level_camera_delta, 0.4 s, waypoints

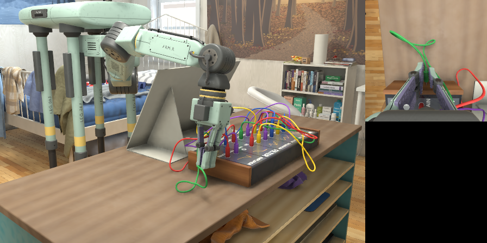R 53 307 832, -12 98 -13, -76 0 66, 11. Base. Camera 368, 0 24 97, 100 0 0

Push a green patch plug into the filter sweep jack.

R504498505501501499498 B500500500
